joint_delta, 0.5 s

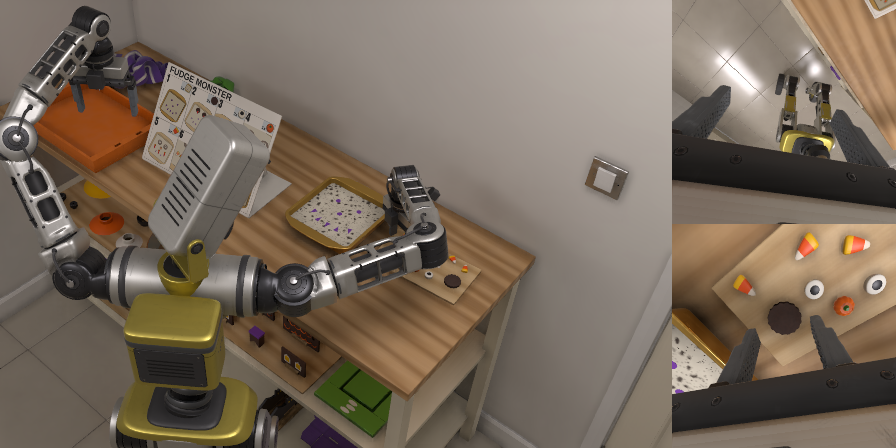R joints 112 67 -123 84 -83 78 -113, 462 -455 61, 3 -5 -100, -81 -59 0, 56. L joints 157 29 -128 66 140 -115 29, 396 240 454, 0 0 -100, 0 -100 0, 110. Torso joints 390. Base. Camera -1020 -341 1477, 73 3 -68, 8 -100 4

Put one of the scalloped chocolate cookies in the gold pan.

R478498497500495476504500 B500500500
